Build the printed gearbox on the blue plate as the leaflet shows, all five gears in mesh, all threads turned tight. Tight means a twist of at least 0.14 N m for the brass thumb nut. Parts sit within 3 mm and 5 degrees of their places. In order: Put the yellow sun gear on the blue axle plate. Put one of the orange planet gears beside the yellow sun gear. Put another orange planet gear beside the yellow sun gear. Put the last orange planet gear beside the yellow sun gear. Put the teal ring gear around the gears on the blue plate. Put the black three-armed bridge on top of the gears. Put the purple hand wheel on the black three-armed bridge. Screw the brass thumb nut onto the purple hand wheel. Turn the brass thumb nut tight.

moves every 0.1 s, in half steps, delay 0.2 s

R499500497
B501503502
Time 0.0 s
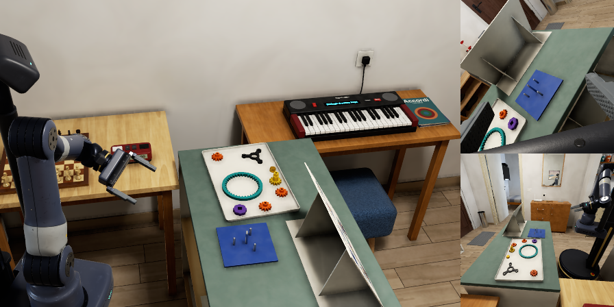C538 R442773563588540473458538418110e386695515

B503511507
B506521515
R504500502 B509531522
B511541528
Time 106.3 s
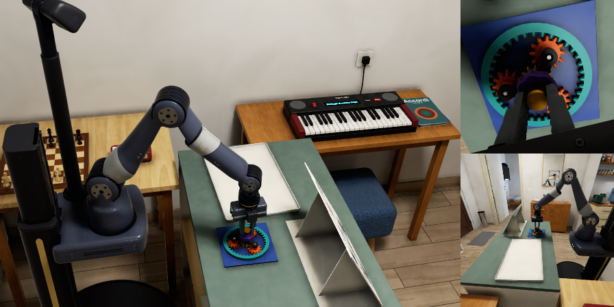C538 R521829572500600500598500519023e462712578

R499500498498604501500
R499500498498604501500
R499500498500604500500
R499500498500604500500
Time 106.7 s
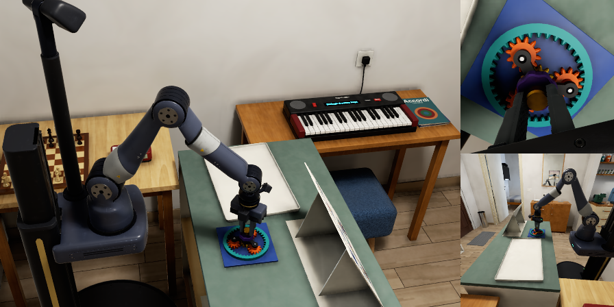C538 R521830572500600500583500444023e462712578

R499500498500598500500
R500500500500560500500
R500500500501520502500
hold
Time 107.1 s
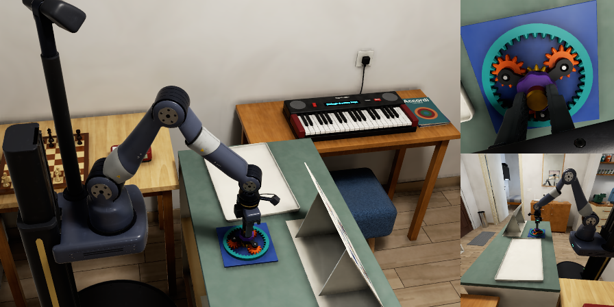C538 R521830572500600500516500401023e462712578

R499500498500500500500
hold
hold
R499500498500500500510
R499500498500500500508
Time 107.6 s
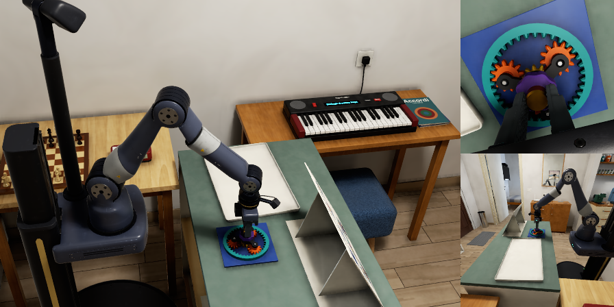C538 R521830572500600500512500401023e462712578

hold
hold
R498498501500492500500
R498498501500456500500
R500498500502418499500
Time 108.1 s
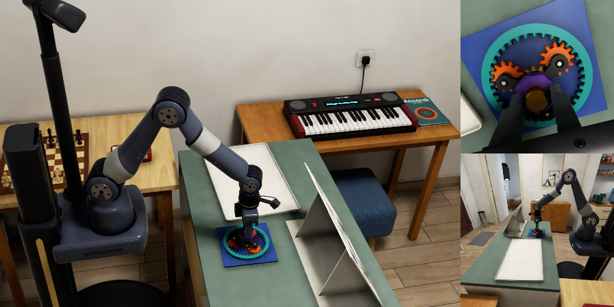C538 R521830572500600500512500401031e462712578

R499498498502400499500
R499500498500396500500
R497500500499396498500
R498500501502396499500
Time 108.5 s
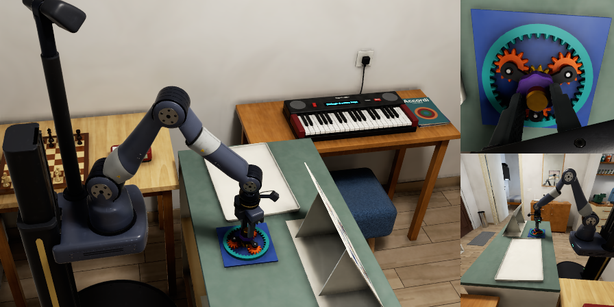C538 R521830572500600501559501419031e462712578

R499498498502396499500
R499498498500396500500
R499498498500398500500
R500500500500396500500
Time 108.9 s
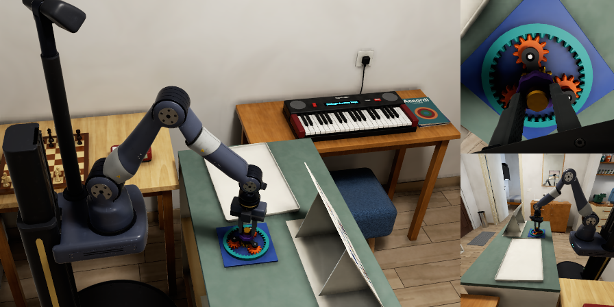C538 R521830572500600501600500494031e462712578

R499500498500396500500
R498498501502396499500
R498498501502396499500
R499500498499396498500
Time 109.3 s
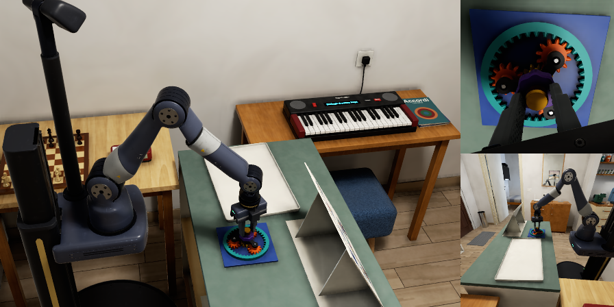C538 R521830572500600500581500558031e462712578

R499500498499396498500
R497498500500396500500
R497498500500398500500
R500498500500396500500
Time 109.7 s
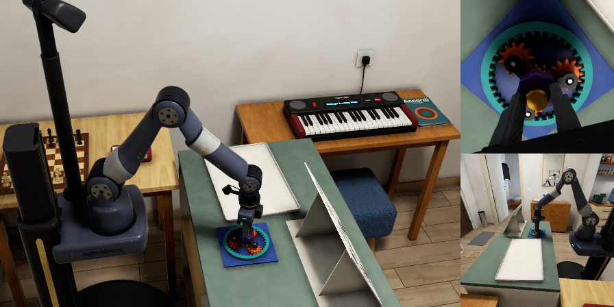C538 R521830572500600500517500599031e462712578

R500500500500396500500
R499500498500396500500
R499500498502396499500
R497498500502396499500
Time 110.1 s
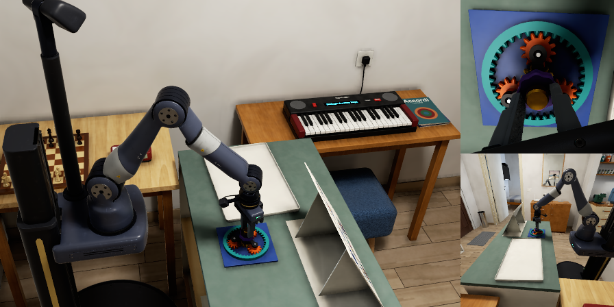C538 R521830572500600500443500582031e462712578

R497498500500396500500
R500498500499396498500
R500500500500396500500
R499500498500396500500
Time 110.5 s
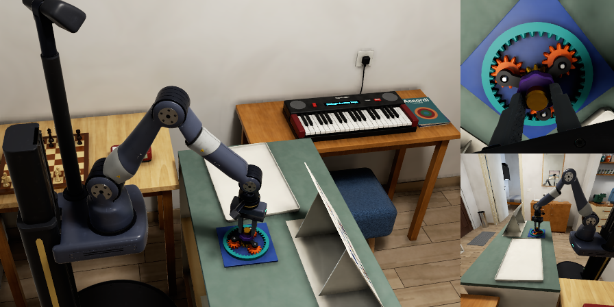C538 R521830572500600500400500509031e462712578

R499500498502396499500
R497498500502396499500
R497498500499396498500
R500498500499404498500
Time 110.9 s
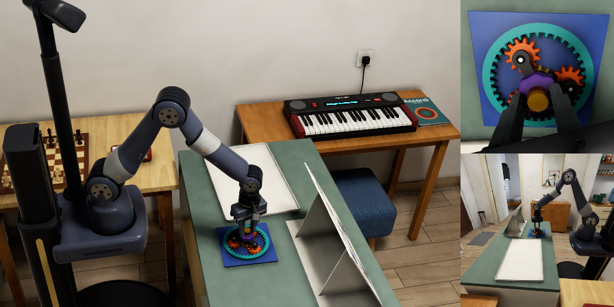C538 R521830572500600500417500444031e462712578

R500498500500440500500
R499500498500478500500
hold
R497500500502500499469
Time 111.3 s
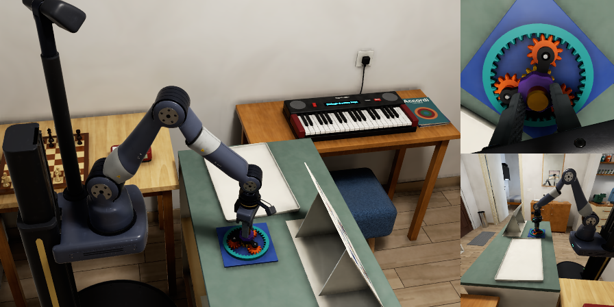C538 R521829572500600500467500405031e462712578

hold
R500498500500502500500
hold
R500498500500508500500
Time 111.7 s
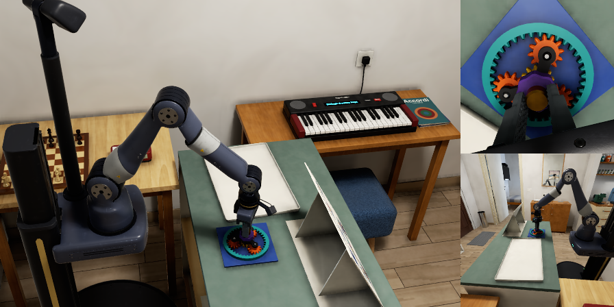C538 R521830572500600500470501405024e462712578

R500498500500542500500
R500498500500582500500
R500498500500602500500
R499498498500604500500
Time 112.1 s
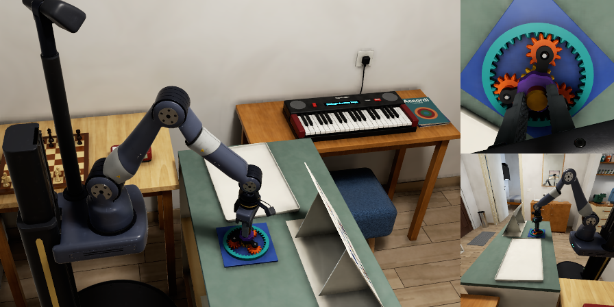C538 R521830572500600500449500414024e462712578

R499498498500602500500
R499498498501604502500
R499498498501604502500
R499498498500604503500
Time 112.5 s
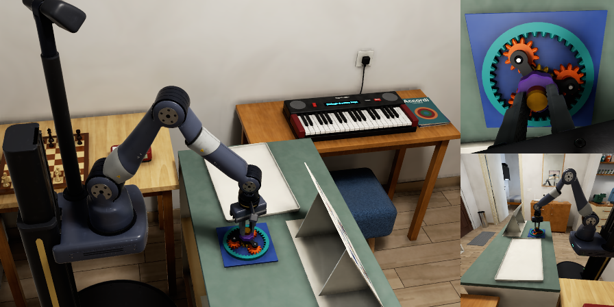C538 R521830572501600500406501465024e462712578

R499498498500604503500
R499498498500604500500
R499498498500604500500
R499498498501604502500
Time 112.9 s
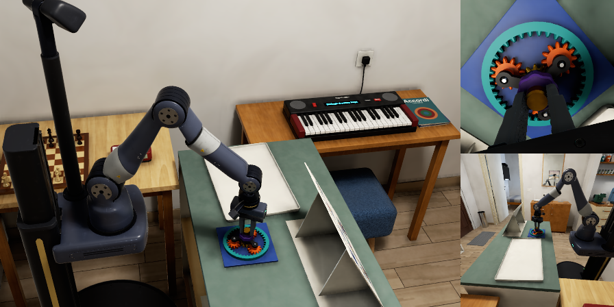C538 R521830572500600500413500550024e462712578

R499498498501602502500
R499498498501602502500
R499498498501604502500
R499498498501606502500
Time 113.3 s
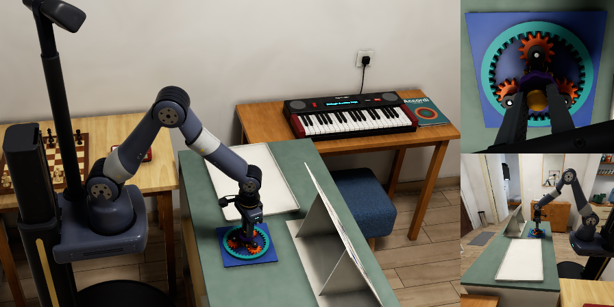C538 R521830572500600500473500596024e462712578

R499498498500604500500
R499498498500604500500
R499498498500604500500
R499498498500604500500
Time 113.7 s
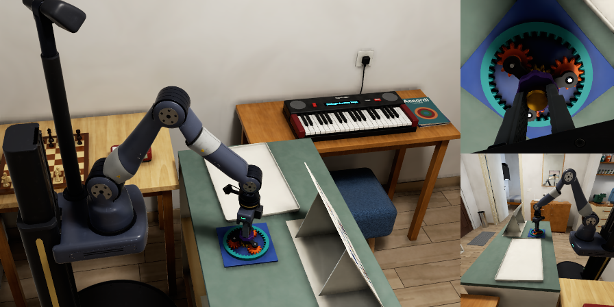C538 R521830572500600500540500592024e462712578

R500498500500604500500
R500498500500604500500
R500498500501604502500
R500498500501604502500
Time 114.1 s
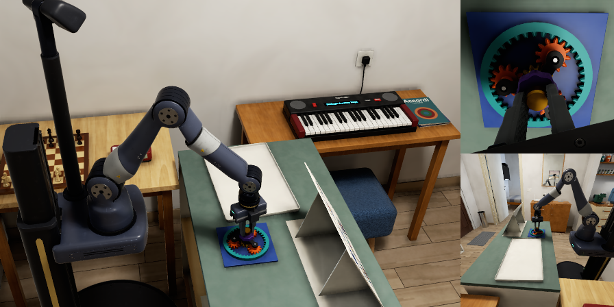C538 R521830572500600500596500528024e462712578

R500498500500604500500
R500498500500604500500
R500498500500604500500
R500498500501604502500
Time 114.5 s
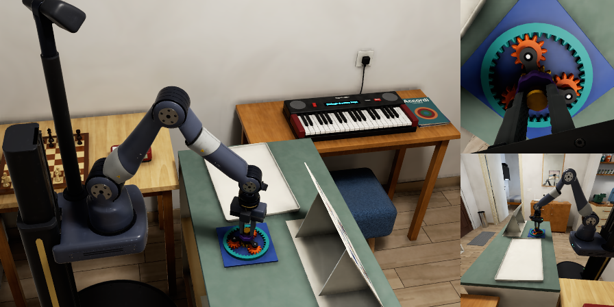C538 R521830572500600500588500452024e462712578

R500498500501604502500
R500498500500598500500
R500498500500560500500
hold
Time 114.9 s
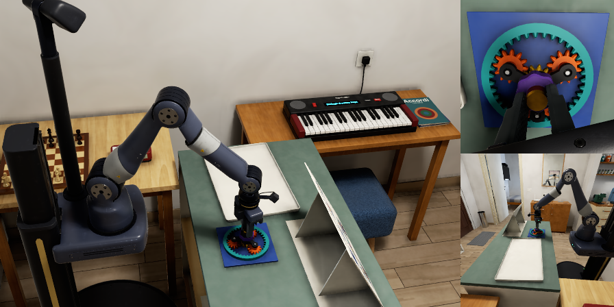C538 R521830572500600500530500404024e462712578

hold
hold
R500498500500500500510
R500498500500500500507
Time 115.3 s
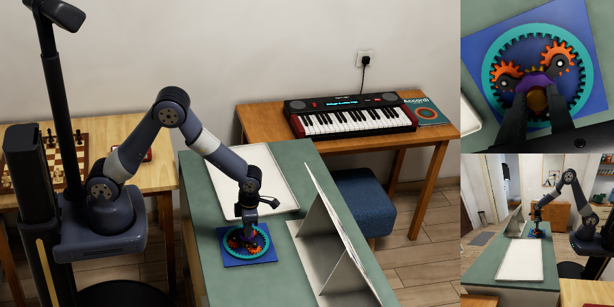C538 R521830572500600500512500401024e462712578

hold
hold
R497500500500476500500
R497500500500434500500
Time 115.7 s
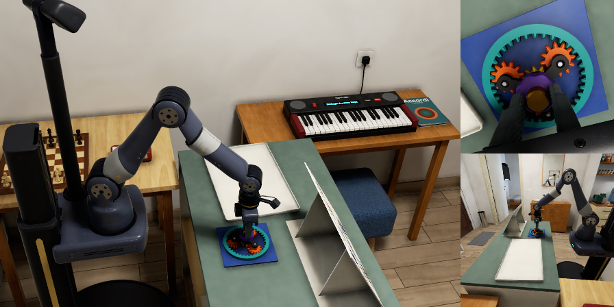C538 R521830572500600500512500401031e462712578

R499498498500406500500
R499498498500398500500
R499498498500398500500
R497500500502396499500
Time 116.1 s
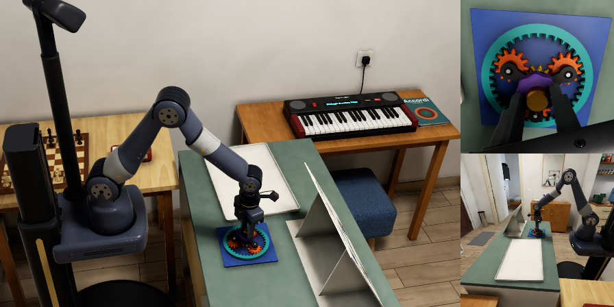C538 R521830572500600500566500425031e462712578

R498500501502396499500
R499498498500398500500
R499498498500396500500
R499500498500396500500
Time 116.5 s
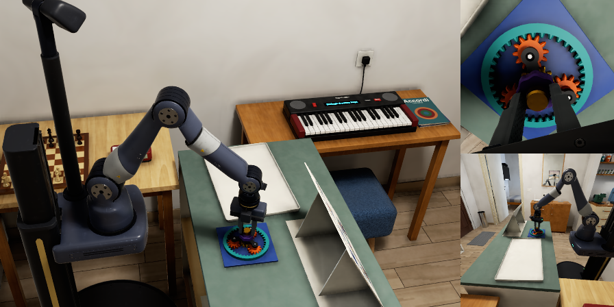C538 R521830572500600500600500494031e462712578

R498500501500396500500
R498498501502396499500
R499498498502396499500
R499498498500396500500
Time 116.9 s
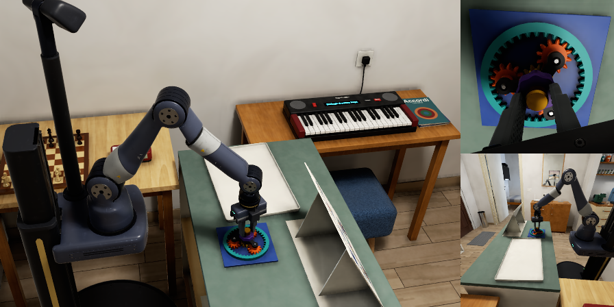C538 R521830572500600500575500566031e462712578

R499500498500396500500
R498500501500398500500
R499500498499396498500
R499498498500396497500
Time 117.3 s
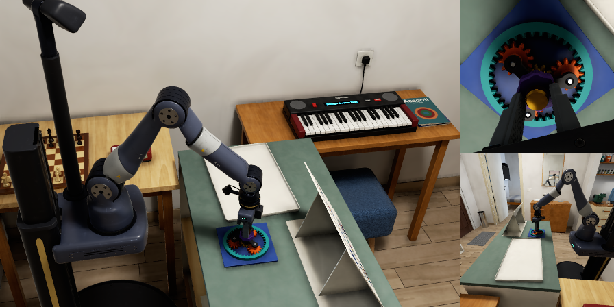C538 R521830572500600500507500600031e462712578

R499498498502396499500
R500498500500398500500
R498500501500396500500
R497500500500396500500
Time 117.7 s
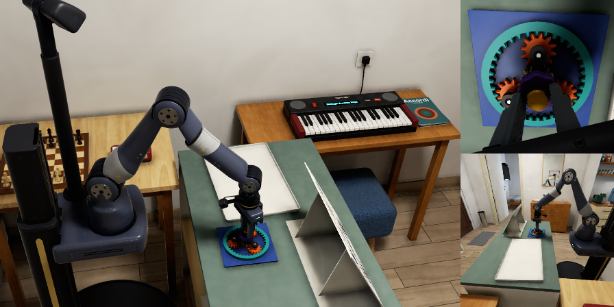C538 R521830572500600501443500582031e462712578

R499498498500396500500
R499498498499396498500
R497500500500394497500
R498500501502396499500
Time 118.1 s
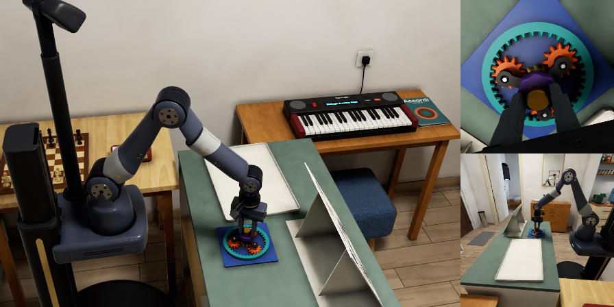C538 R521830572500600500402500518031e462712578

R500498500500398500500
R499498498500396500500
R499498498500398500500
R499500498500398500500
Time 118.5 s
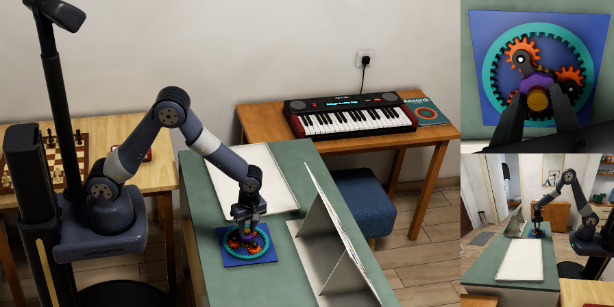C538 R521830572500600500418500443031e462712578

R498500501502420499500
R498498501502460499500
R499498498
hold
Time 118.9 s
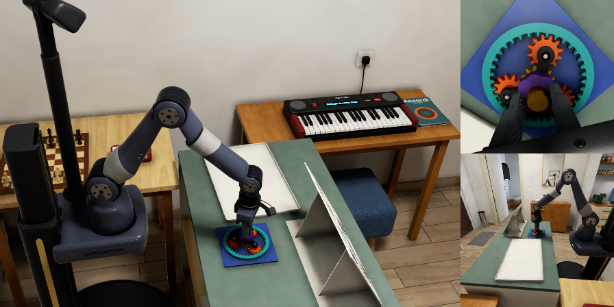C538 R521830572500600501469501405031e462712578

R499500498500502500469
hold
hold
hold
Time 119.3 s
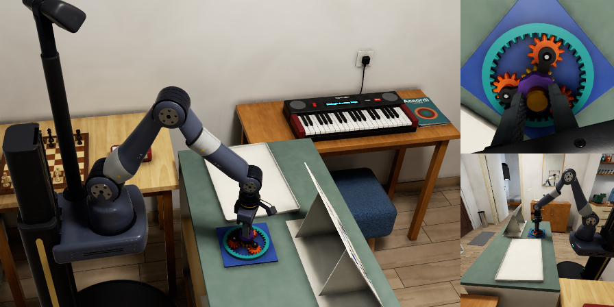C538 R521830572500600501469501405024e462712578

R499498498500522500500
R499498498500564500500
R499498498500594500500
R497498500498602501500
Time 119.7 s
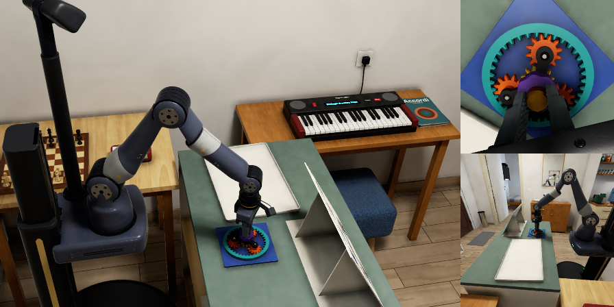C538 R521830572500600501457501410023e462712578

R498498501498604501500
R498498501498606501500
R500498500500602500500
R500498500500604500500
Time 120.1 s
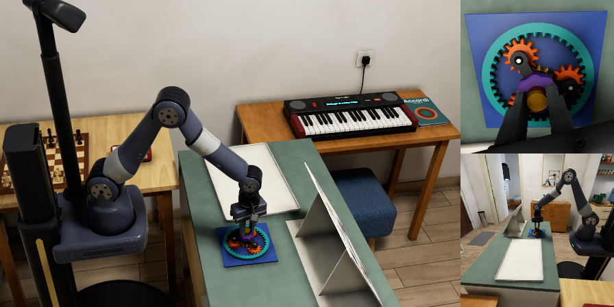C538 R521830572500600500406500465023e462712578

R500498500500604500500
R500498500501604502500
R500498500501604502500
R500498500500604500500
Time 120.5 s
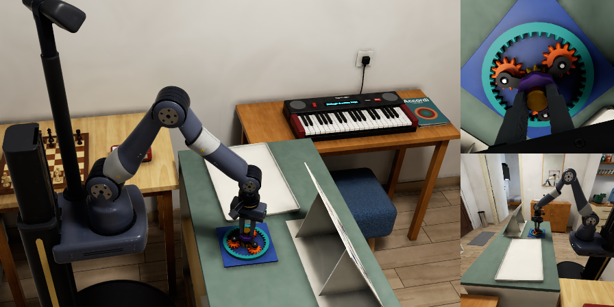C538 R521830572500600500409500541023e462712578

R500498500500604500500
R500498500501604502500
R500498500501606502500
R500498500500606500500
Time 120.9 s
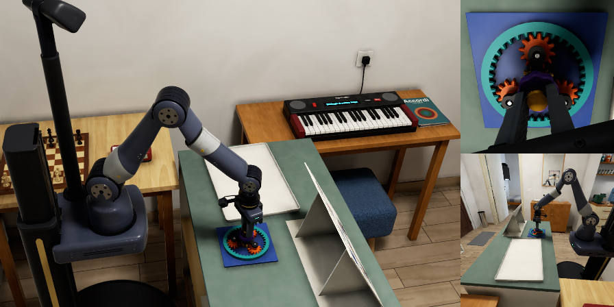C538 R521830572500600500472500596023e462712578

R500498500500604500500
R500498500500602500500
R500498500500604500500
R500498500500606500500
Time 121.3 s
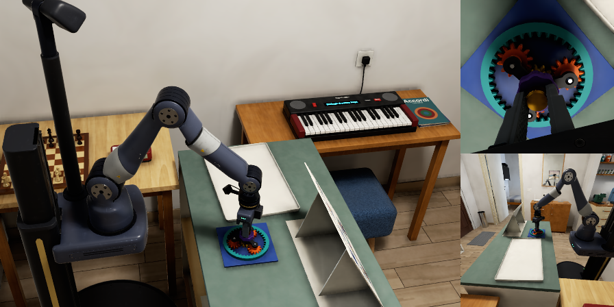C538 R521830572500600500548500588023e462712578

R499498498500604500500
R499498498500602500500
R499498498500604500500
R499498498500604500500
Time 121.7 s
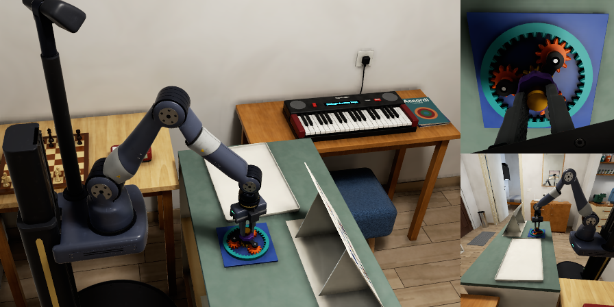C538 R521830572500600500593500537023e462712578

R499498498501606502500
R499498498501604502500
R499498498498604501500
R499498498498602501500
